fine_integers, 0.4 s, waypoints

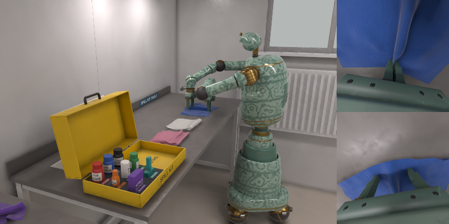R 551 46 19, 0 1 -100, -1 -100 -1, 78. L 395 51 14, 1 0 -100, 1 -100 0, 3. Base. Camera -260 2138 667, 41 -86 -30, -90 -43 -1
55087,4560,1916,-31345,218,5,7791,39461,5090,1417,-31413,-133,-135,348,0,0,0

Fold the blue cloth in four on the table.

55056,4592,1587,-31345,217,7,7791,39428,5177,1072,-31381,-119,-86,165,-1,-20,0
